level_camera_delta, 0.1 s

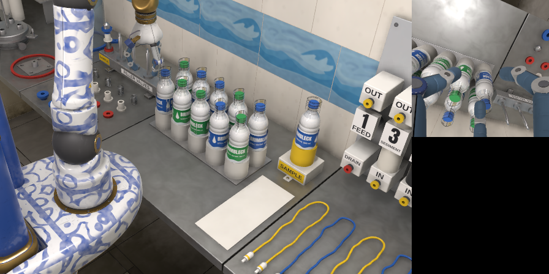R -148 718 1242, 0 100 0, -56 0 83, 60, tips 0 -38 147, 33 19 147, -33 19 147. Base. Camera 1027, 2 62 78, 100 -4 0

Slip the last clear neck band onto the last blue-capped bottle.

R485505459499500500501t500500500i500500500m499501500 B500500500
